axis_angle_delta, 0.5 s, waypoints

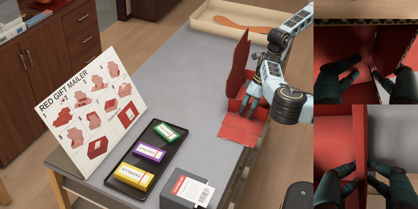R 455 -115 871, 0 7 -100, 2 -100 -7, 3, tips 19 -11 127, 19 8 127, -19 8 127, -19 -11 128. L 482 91 861, 15 20 -97, -1 98 20, 26, tips 19 27 130, 19 -16 128, -19 -21 130, -19 21 130. Base. Camera 311 1177 1764, 37 -67 -64, -88 -47 -1

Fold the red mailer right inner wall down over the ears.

right position: 0.0 0.0 -0.1; rotation: -0.50 -0.78 0.37 0.1; gripper: 0.0; thumb: 0.0 2.1 -1.2; index: 0.0 -3.2 -2.4; middle: -0.1 -3.2 -2.4; ring: -0.1 3.6 -2.9
left position: -1.9 -1.5 2.0; rotation: -0.86 0.50 0.07 14.1; gripper: 2.7; thumb: 0.0 -0.2 0.0; index: 0.0 -0.2 0.2; middle: 0.0 0.4 0.0; ring: 0.0 -0.3 0.0
base: 0.0 0.0 0.0
